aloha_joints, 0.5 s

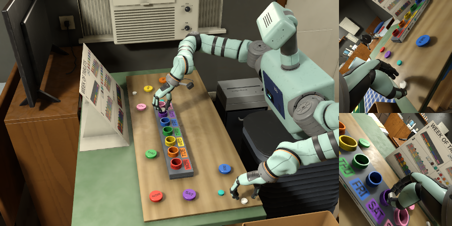R joints 96 57 -65 111 90 -94 95, 572 -94 69, -2 -1 -100, 99 17 -2, 13, tips 12 25 104, 18 51 105, 4 52 105. L joints 63 135 -69 139 104 -25 19, 384 387 40, -1 0 -100, -97 26 1, 37, tips 13 -15 105, 17 -64 105, 3 -64 105. Torso joints 136. Base. Camera 734 1069 871, -13 -81 -57, -99 17 -1
[1.096, 2.359, -1.203, 2.420, 1.816, -0.438, 0.336, 0.46, 0.013, -0.015, 0.105, 0.017, -0.064, 0.105, 0.003, -0.064, 0.105, 1.670, 1.001, -1.138, 1.929, 1.574, -1.648, 1.659, 0.17, 0.012, 0.025, 0.104, 0.018, 0.051, 0.105, 0.004, 0.052, 0.105, 0.136, 0.000, 0.000, 0.000]

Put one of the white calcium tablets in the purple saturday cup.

[1.096, 2.359, -1.203, 2.420, 1.815, -0.437, 0.337, 0.46, 0.013, -0.015, 0.105, 0.017, -0.065, 0.105, 0.003, -0.064, 0.105, 1.657, 0.999, -1.139, 1.931, 1.551, -1.636, 1.660, 0.00, 0.013, 0.033, 0.102, 0.017, 0.048, 0.104, 0.004, 0.047, 0.103, 0.136, 0.000, 0.000, 0.000]
